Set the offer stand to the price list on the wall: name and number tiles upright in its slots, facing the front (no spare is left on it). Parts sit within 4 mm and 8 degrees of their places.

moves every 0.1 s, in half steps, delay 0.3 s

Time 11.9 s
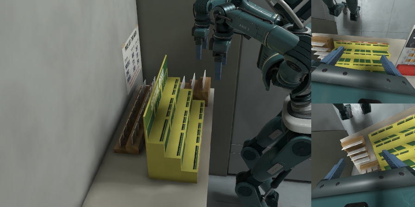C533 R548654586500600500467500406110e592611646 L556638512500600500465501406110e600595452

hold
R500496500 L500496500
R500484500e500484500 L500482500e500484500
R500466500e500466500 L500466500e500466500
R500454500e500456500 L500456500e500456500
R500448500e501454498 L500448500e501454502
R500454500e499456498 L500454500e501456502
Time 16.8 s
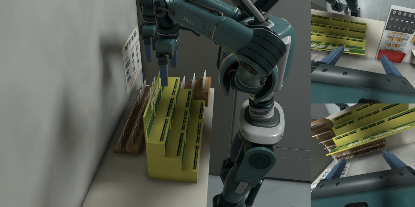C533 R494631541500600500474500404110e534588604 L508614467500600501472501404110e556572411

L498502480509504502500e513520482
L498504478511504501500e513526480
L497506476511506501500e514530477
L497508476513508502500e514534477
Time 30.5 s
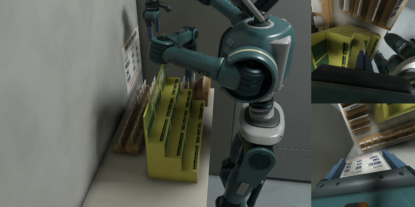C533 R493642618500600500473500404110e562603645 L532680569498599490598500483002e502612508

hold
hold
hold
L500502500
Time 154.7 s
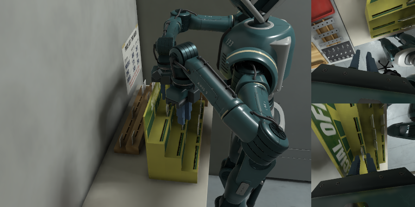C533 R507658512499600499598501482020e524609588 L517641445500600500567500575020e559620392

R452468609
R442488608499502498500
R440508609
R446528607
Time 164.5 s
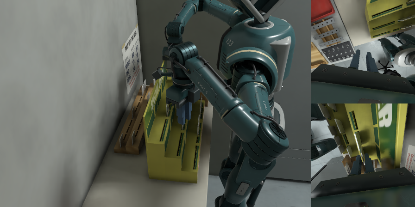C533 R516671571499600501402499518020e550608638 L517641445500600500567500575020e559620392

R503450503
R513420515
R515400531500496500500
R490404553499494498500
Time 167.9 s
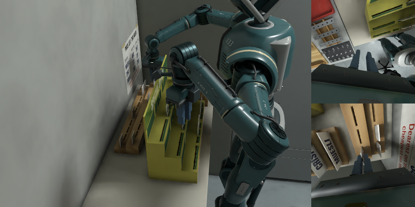C533 R489706623500600500402499518003e558628645 L517641445500600500567500575020e559620392

R500496500
R500482500
R499464498500498500500
R495442489500484500500
R491424477500466500500e493464498
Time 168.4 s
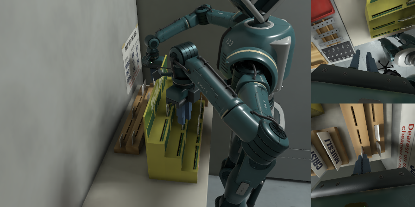C533 R489704623500600500402500518002e558627645 L517641445500600500567500575020e559620392

R491412461500448500500e490456493
R496404449500434500500
R503402447501430498500
R512398449499430498500
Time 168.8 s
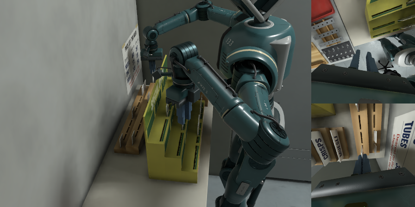C533 R487688618499600500400499493002e557620645 L517641445500600500567500575020e559620392

R525400449499430498500
R532400453500430500500e505454496
R537402454499430498500
R541406455499430498500
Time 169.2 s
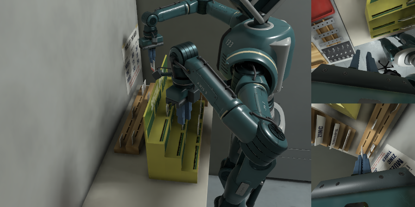C533 R491666606500600501418500443002e557612643 L517641445500600500567500575020e559621392

R543412454499430498500
R544416450498430499500
R544426444498432499500
R542440436498432501500e491470482
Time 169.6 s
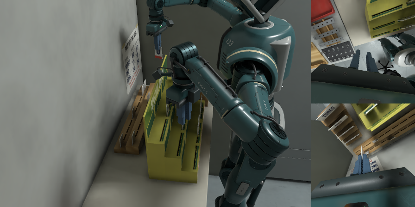C533 R500645596499600501459501409002e558603642 L517641445500600500567500575020e559620392

R538464422496430501500e481476476
R535486413496430501500
R529508404496430501500
R521526400494430502500
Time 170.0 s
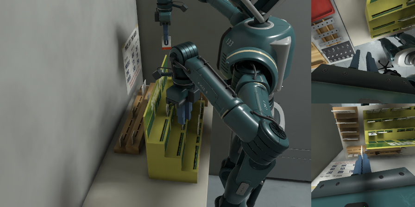C533 R509632581499600499512499401002e556597639 L517641445500600500567500575020e559620392

R511546395495432504500
R502562393495432504500e440522444
R495572395495430504500
R488578401493432506500
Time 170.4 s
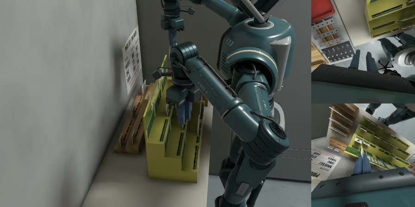C533 R514637559499600496561497421002e545599629 L517641445500600500567500575020e559620392

R481580414494436508500
R476578430496444507500
R480568458497462505500
R486552481497480503500
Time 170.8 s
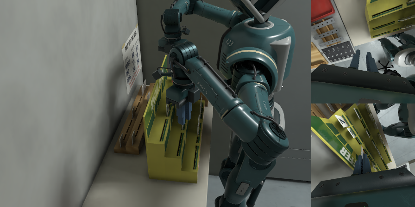C533 R512654537499600492593498462002e532608615 L517641445500600500567500575020e559620392

R492530494
R496512499500498500500
R498504501
hold
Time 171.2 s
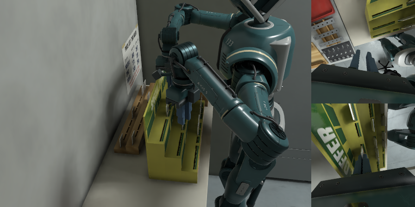C533 R509665531498599490598500481002e529615610 L517641445500600500567500574020e559620392

hold
hold
R498502501499500502500
R498508501
R501510502
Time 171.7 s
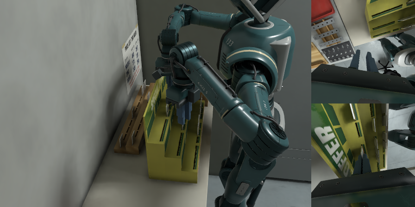C533 R509666531499599490598500482002e529615610 L517641445500600500567500575020e559620392

R501508502
R501506504
R501506502502500499500
R499508498506500498500
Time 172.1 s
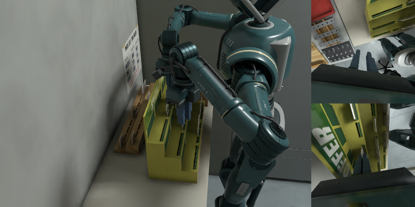C533 R509668531497599489598501482002e529616611 L517641445500600500567500575020e559620392

R499510496510500499500e492490479
R499510496510500499500e491490477
R499508496510500499500e492494479
R499508496508500500500e493492475
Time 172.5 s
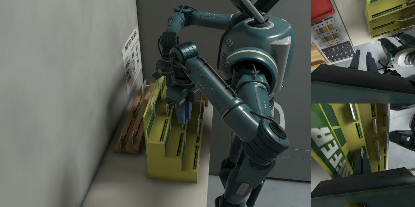C533 R509669531498600494598501482002e528616608 L517641445500600500567500575020e559620392

R499508496506500498500e496496487
R499510498e498504494
R500510500e499506498
R500500500
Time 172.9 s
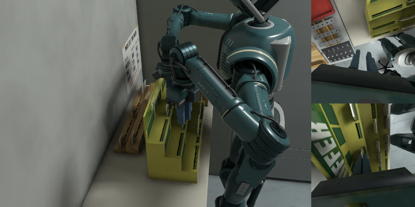C533 R509671530499600500598501482002e526614604 L517642445500600500567500575020e559620392

hold
hold
hold
hold
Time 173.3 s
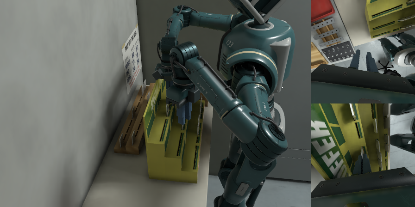C533 R509672530500600500598500482002e526615604 L517641445500600500567500575020e559621392

hold
R500500500500500500518
hold
hold
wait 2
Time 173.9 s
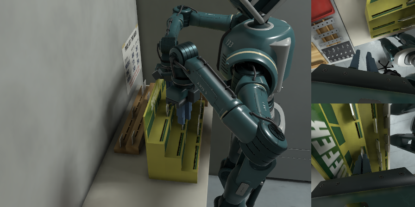C533 R509672530499600500598501482011e526615604 L517641445500600500567500575020e559621392

R501482502
R501458504500504500500
R512440511500526500500
R524432526500552500500
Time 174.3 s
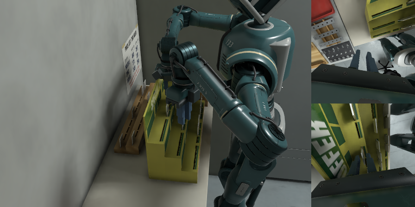C533 R509671530500600500598500482020e527614604 L517641445500600500567500575020e559621392

R522430541500568500500
R511434553499576498500e530456546
R497442561499578498500e535458548
R482452568502576499500
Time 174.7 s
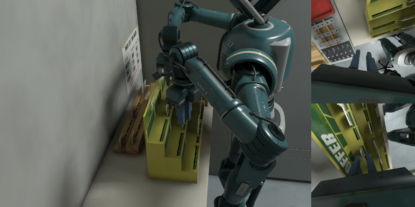C533 R512658534499600500590501456020e530606610 L517641445500600500567500575020e559621392

R467464574502576499500
R454476580499578498500
R445492584499578498500
R441508586500578500500
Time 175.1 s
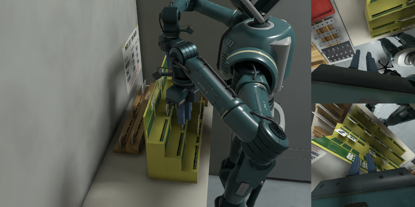C533 R510645548499600500550501414020e538599620 L517641445500600500567500575020e559621392

R448528586502576499500e525510535
R453548589502576499500e525516535
R459566589500576500500e523528535
R463580590500576500500e520538534
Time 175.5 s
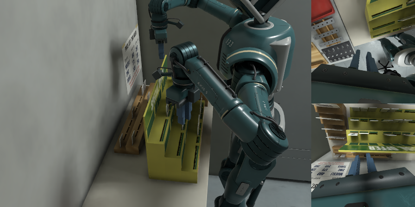C533 R498645567500600500492500400020e543601629 L517641445500600500567500575020e559620392

R467588589502578501500e519540530
R471590587502578501500e518538526
R471590587500576500500
R471592587500576500500
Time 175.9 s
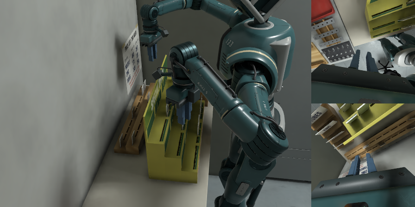C533 R489660587501600500438500422020e548608636 L517641445500600500567500575020e559621392

R473592587501578502500
R472592583502578501500
R474590576502574499500e493538496
R478586567500570500500e487536489
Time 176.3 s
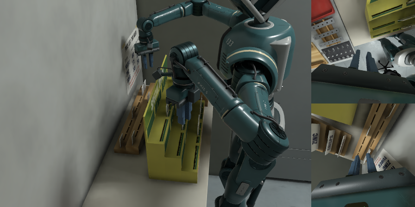C533 R482681606501600500405500470020e550618639 L517641445500600500567500575020e559620392

R480572547501558502500
R488554524501538502500
R494532508501518502500
R497516503501508502500
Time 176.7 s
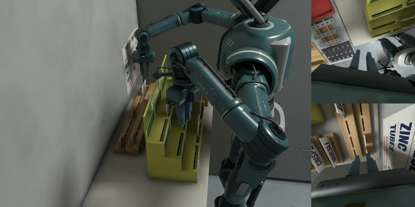C533 R477700623501600500403501525020e548626638 L517641445500600500567500575020e559620392

hold
hold
R499500498500500500500
hold
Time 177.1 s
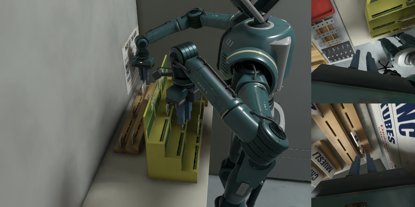C533 R476707625500600500408500538020e547629637 L517641445500600500567500575020e559620392

R500500500
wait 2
R500504500500486500500
R498510501502466499500
R498516499502466499500
R499520498500480500500
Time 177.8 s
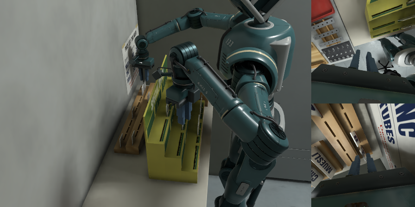C533 R476707625500600500406500534020e547629637 L517641445500600500567500575020e559620392

R500516500
R500510500500498500480
hold
hold
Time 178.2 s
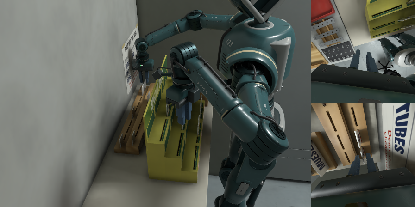C533 R476711625500600500402500518020e547632636 L517641445500600500567500575020e559620392

hold
R500500500
hold
hold
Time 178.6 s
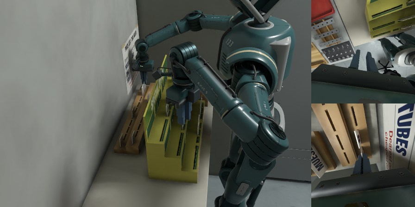C533 R476711625500600501402500518002e546632635 L517641445500600500567500575020e559620392

R500488500
R500472500
R506454500500490500500
R515440502500474500500e521462521
R522432498500456500500
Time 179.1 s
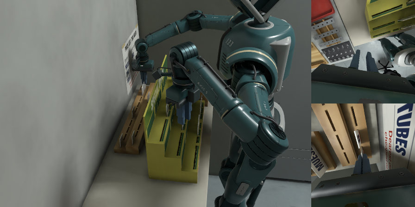C533 R476710625500600501402500518002e547631636 L517641445500600500567500575020e559620392

R530426487499440498500
R530420475499432498500
R526414461499432498500
R524410454499432498500e514456506
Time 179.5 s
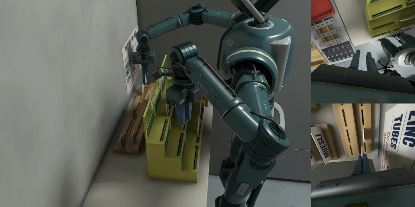C533 R479696624499600501400499493002e552622641 L517641445500600500567500575020e559620392

R525410449499432498500e509456502
R526412447499432498500e508462500
R531412447498432499500e508464500
R535412448498432499500e508464498
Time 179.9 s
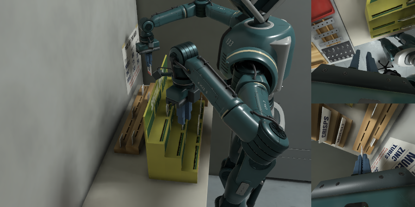C533 R485677616500600501417500444002e556614643 L517642445500600500567500575020e559620392

R537412450500432500500
R539416449500430500500
R541418449498432499500
R541422449498432499500
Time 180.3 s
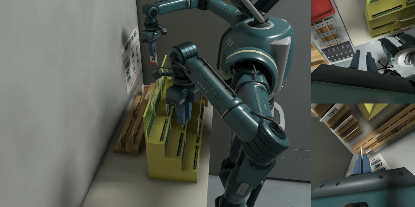C533 R493657604500600500457500410002e558606643 L517641445500600500567500575020e559620392

R540426445496432501500
R540440438496432501500e496470487
R541458432496432501500
R536480423496432501500
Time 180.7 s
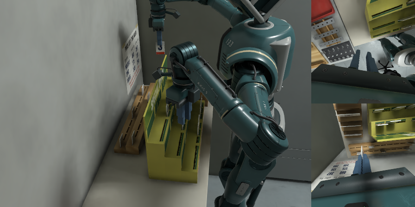C533 R502639593499600499508499400002e558600641 L517641445500600500567500575020e559620392

R532500416494434502500
R526526409495434504500
R518546405495432506500
R508566406495432506500e447526461
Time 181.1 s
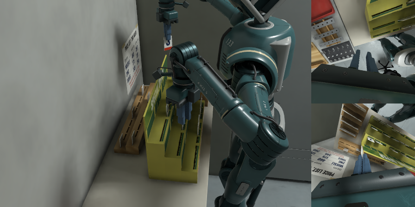C533 R511632577499600496557498418002e554597637 L517641445500600500567500575020e559620392

R497580411493434506500e445536455
R491590432493446506500e457544467
R488598458495462504500
R491584482497480503500
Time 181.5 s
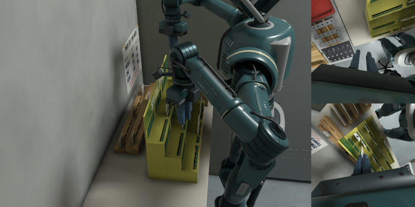C533 R514643556499600493591498458002e542603628 L517641445500600500567500575020e559620392

R496562495
R498536501
R499516502500500500500
hold
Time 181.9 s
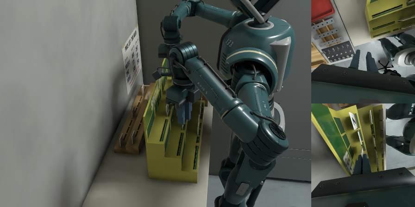C533 R512662548498599490598500482002e538612625 L517641445500600500567500575020e559620392

hold
R500500500
hold
hold
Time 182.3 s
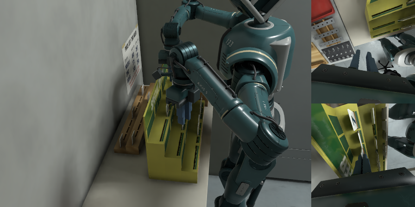C533 R512666548498599489598500482002e538614626 L517641445500600500567500575020e559620392

R500502500
R500506500
R500510500501500502500
R499510502
R499506504
R501506502502500499500
R500508500504500499500
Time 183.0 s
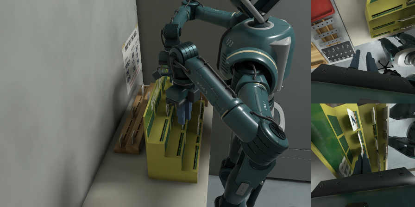C533 R512668548497599490598501482002e538614626 L517641445500600500567500575020e559620392

R499508496508500500500
R498508494510500499500
R498508494510500499500
R499508496510500497500
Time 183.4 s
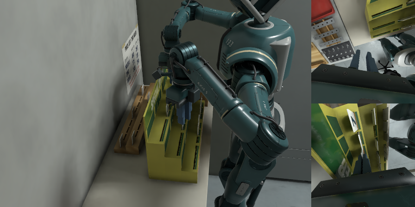C533 R512669548498600493598501482002e537614624 L517641445500600500567500575020e559620392

R499508498508500498500
R499510498
R500512500
R500500500
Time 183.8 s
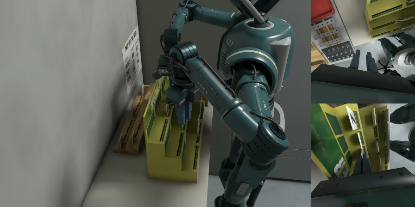C533 R512671547500600500598500482002e534614620 L517641445500600500567500575020e559620392

hold
hold
hold
hold
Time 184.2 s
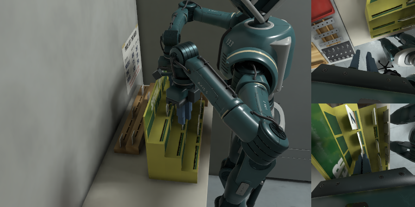C533 R512671547500600500598500482002e534614620 L517641445500600500567500575020e559620392

hold
R500500500500500500518
hold
hold
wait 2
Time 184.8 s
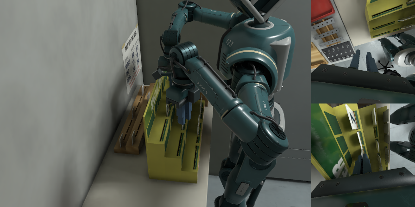C533 R512671547500600500598500482012e534614620 L517641445500600500567500575020e559620392

R500484500
R501460502500502500500
R507440504500520500500
R519430507500546500500
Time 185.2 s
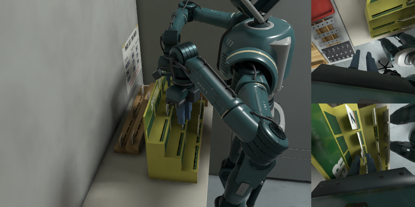C533 R512671547500600500598500482020e534613620 L517641445500600500567500575020e559620392

R518428511500564500500
R507434517500572500500e520454511
R492444523500574500500e522456510
R479454527499572498500
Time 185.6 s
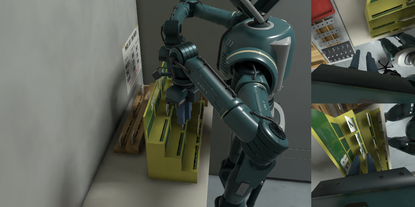C533 R514658548499600500591501459020e536606622 L517641445500600500567500575020e559620392

R463464531499572498500
R451476533500572500500
R444490535502572499500
R440500538502572499500
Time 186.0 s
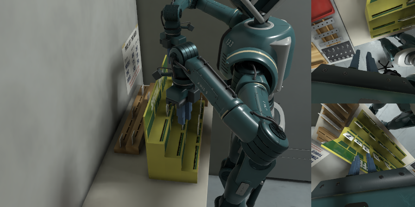C533 R511646554500600500556500417020e541598624 L517641445500600500567500575020e559621392

R440518538500572500500e501500502
R445538539500572500500e499508504
R450558542500572500500e495520504
R455576540500572500500
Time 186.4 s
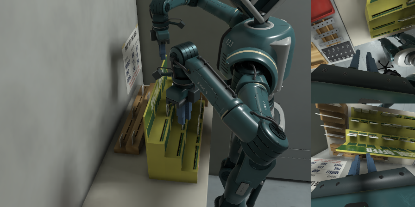C533 R499644562500600500503500400020e541597624 L517641445500600500567500575020e559620392

R461586538501572502500
R465592539501572502500
R473594537500572500500
R482590532502572499500e495534504
